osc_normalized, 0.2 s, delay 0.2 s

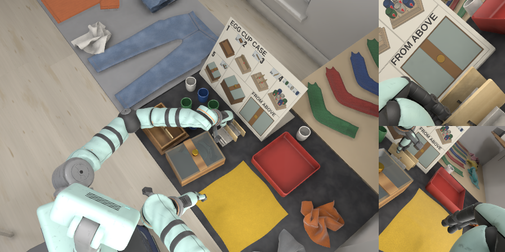R 405 9 198, 0 0 -100, 100 0 0, 81, tips 13 -10 103, 18 89 104, 3 90 105. L 702 250 54, 7 1 -100, -98 -16 -7, 0, tips 12 -34 104, 18 -44 105, 3 -45 105. Base. Camera 312 -190 1228, 20 39 -90, 89 -46 0

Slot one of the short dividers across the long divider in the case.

[0.000, 0.000, 0.000, 0.000, 0.000, 0.000, -1.00, 0.000, 0.000, 0.000, 0.000, 0.000, 0.000, 0.000, 0.000, 0.000, -0.005, -0.003, 0.055, 0.000, 0.000, 0.000, 1.00, 0.000, 0.000, 0.000, 0.000, 0.000, 0.000, 0.000, 0.000, 0.000, 0.000, 0.000, 0.000]
